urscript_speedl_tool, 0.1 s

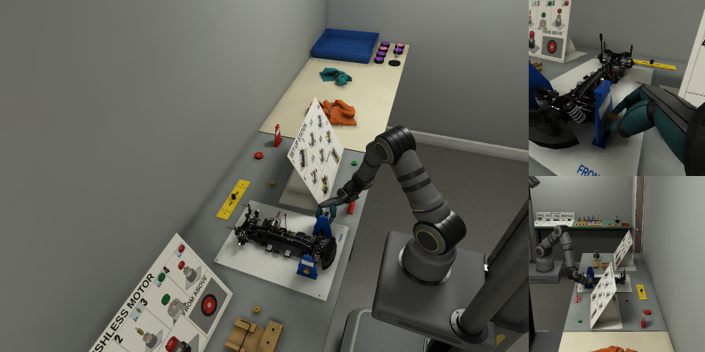R 159 1017 813, -21 75 -62, -93 5 37, 4, tips 13 28 104, 13 53 105, 6 37 57. Base. Camera 1066, -4 68 73, 100 6 0

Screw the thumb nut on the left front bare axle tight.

speedl(in_tool([0.004, 0.004, 0.003, 1.40, 0.00, 1.22]), a=5)
rq_move(255)
set_thumb([0.002, 0.023, -0.011])
set_index([0.005, -0.018, -0.015])
set_middle([0.000, 0.000, -0.016])
set_base([0.000, 0.000, 0.00])
